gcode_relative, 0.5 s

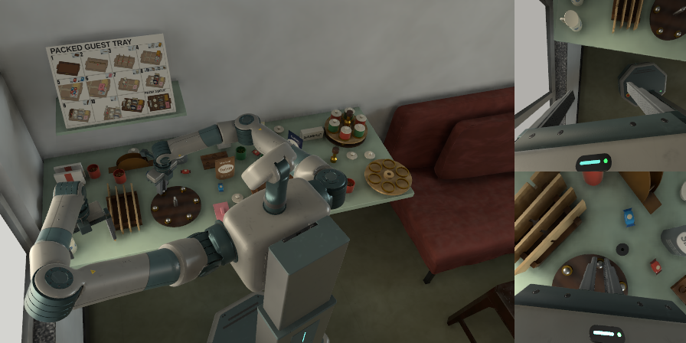R 640 151 41, 16 7 -98, 39 -92 0, 16. L 345 495 290, 0 0 -100, 0 -100 0, 128. Base. Camera -576 509 1558, 54 -38 -75, -54 -84 4

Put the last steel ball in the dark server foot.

T1 G91 G1 X0.1 Y-0.3 Z-2.2 A0.0 B0.0 C0.0 S27.4
